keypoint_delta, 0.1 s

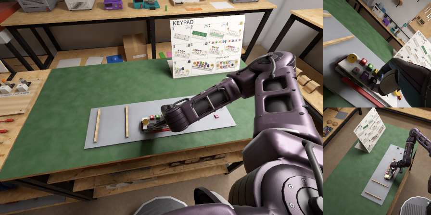R 15 507 330, -1 100 5, -15 -5 99, 4, tips 12 27 104, 13 50 105, 5 37 53, -8 36 47, -18 35 43. Base. Head -24 52. Camera 559, 0 78 62, 100 0 0

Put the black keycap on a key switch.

R502509500499499504501500495t502519493i503482492m500500500r500500500l500500500 B500500500 E501500
